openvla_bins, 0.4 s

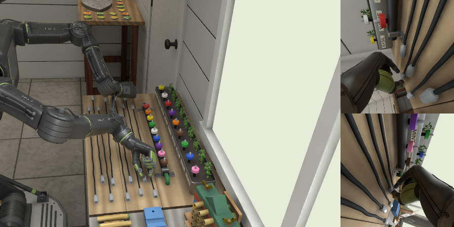R -88 219 1366, 11 94 -33, 98 -4 21, 0, tips 15 37 123, 16 58 124, 7 43 73, -10 40 65, -22 39 59. L -210 -80 1827, -24 10 97, -97 5 -24, 11, tips 15 -29 124, 15 -65 125, 6 -44 74, -10 -40 66, -21 -39 59. Base. Camera 936, 9 -85 -53

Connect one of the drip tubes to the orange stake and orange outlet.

128 131 130 128 128 128 19 128 128 128 128 128 128 128 128 128 128 128 128 128 128 128 128 131 130 128 128 128 28 128 128 128 128 128 128 128 128 128 128 128 128 128 128 128 128 128 128
